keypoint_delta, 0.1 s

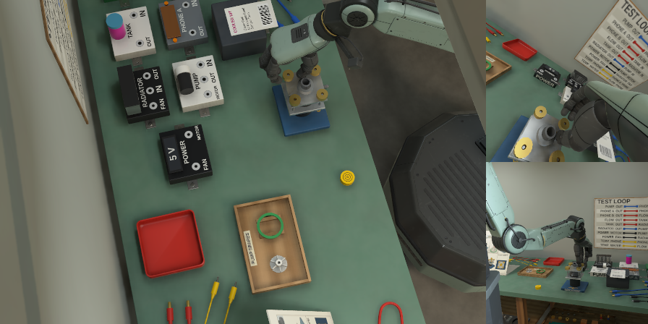R 115 1454 755, 0 100 0, -100 0 -7, 32, tips 20 31 149, 31 81 150, 8 82 150, -13 48 80. Base. Camera 1591, 1 94 35, 100 -1 0

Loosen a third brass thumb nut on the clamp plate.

R500504500504501500495500500t501500500i500500500m500500500r500500500
